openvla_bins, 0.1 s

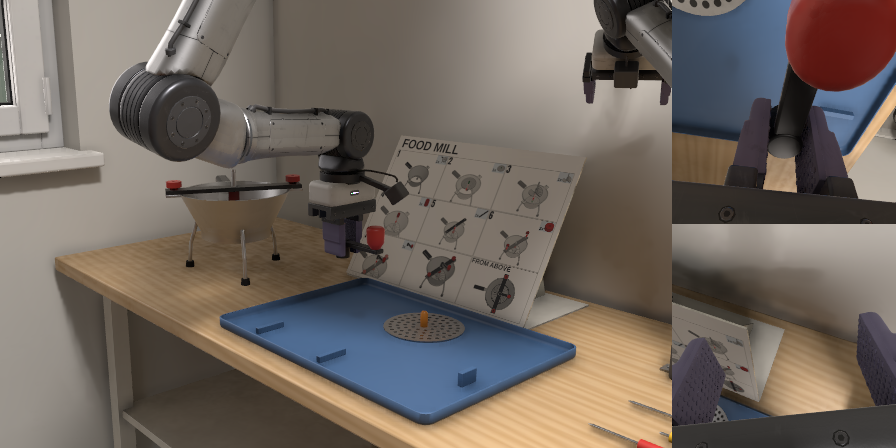R 441 -203 1172, 28 53 80, 92 8 -37, 94. L 10 33 1205, 0 97 23, -74 16 -66, 21. Base. Camera 447, 0 -97 -23

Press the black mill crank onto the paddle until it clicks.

128 128 128 128 128 128 255 119 120 141 128 132 129 0 128 128 128
